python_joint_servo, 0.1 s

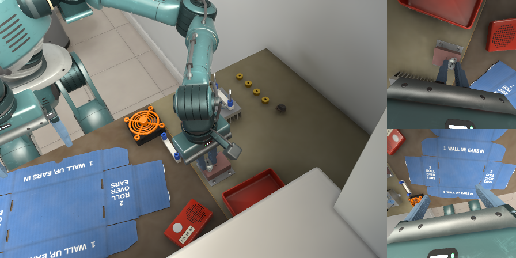R joints 101 13 -84 92 -78 98 -99, 417 17 987, 0 -1 -100, 0 -100 1, 110. L joints 63 48 -60 87 69 -100 35, 506 313 821, -2 5 -100, 4 -100 -5, 17. Torso joints 315. Base. Camera 872 147 1459, -57 23 -79, 49 86 -10
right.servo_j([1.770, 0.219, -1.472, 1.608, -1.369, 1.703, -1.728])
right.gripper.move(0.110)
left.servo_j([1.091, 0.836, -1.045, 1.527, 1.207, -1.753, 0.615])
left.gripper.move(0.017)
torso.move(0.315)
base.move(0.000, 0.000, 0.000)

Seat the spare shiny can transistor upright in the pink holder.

right.servo_j([1.769, 0.234, -1.470, 1.624, -1.369, 1.700, -1.727])
left.servo_j([1.100, 0.807, -1.028, 1.558, 1.240, -1.738, 0.641])
left.gripper.move(0.008)
